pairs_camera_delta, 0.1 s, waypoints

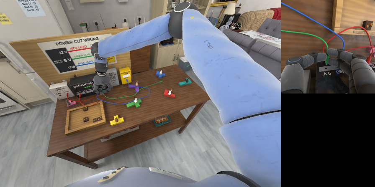R -303 -9 839, -22 68 70, -91 11 -39, 1, tips 0 -15 160, 15 7 161, -15 11 161. Base. Head 2 48. Camera 676, 0 -66 -75

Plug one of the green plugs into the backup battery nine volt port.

position x=-1 y=-6 z=+6 rotation rx=+0.3 ry=+0.1 rz=+0.0 grip=-1 thumb thumb_x=+0 thumb_y=+16 thumb_z=-10 index index_x=+0 index_y=-14 index_z=-9 middle middle_x=+0 middle_y=-14 middle_z=-8 | base forward=+0 left=+0 turn_left=+0.0 | head pan=-0.2 tilt=+0.0
